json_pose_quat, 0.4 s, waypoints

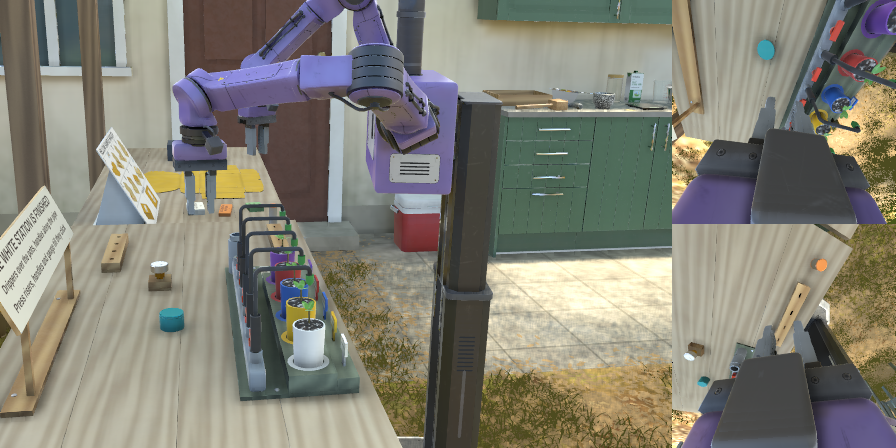R 415 -256 249, 0 0 -100, -74 -67 0, 28. L 472 379 259, 1 0 -100, -96 -27 0, 26. Base. Camera 256 1741 626, -3 -96 -28, -100 2 2
{"right": {"position": [0.415, -0.256, 0.249], "rotation": [0.001, 0.914, -0.405, 0.002], "gripper": 0.028}, "left": {"position": [0.472, 0.379, 0.259], "rotation": [0.000, -0.795, 0.606, -0.003], "gripper": 0.026}, "base": [0.000, 0.000, 0.000]}

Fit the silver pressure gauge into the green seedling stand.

{"right": {"position": [0.418, -0.259, 0.247], "rotation": [0.002, 0.915, -0.404, 0.000]}, "left": {"position": [0.474, 0.376, 0.258], "rotation": [0.000, -0.795, 0.606, -0.001]}, "base": [0.008, 0.000, -0.052]}
